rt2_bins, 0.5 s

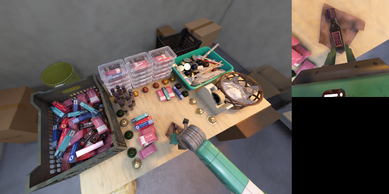R 254 -205 19, 4 -1 -100, -37 -93 0, 29. Base. Camera 261 -21 656, 45 -15 -88, -33 -94 0

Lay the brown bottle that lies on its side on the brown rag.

0 128 128 128 126 129 128 157 128 128 128
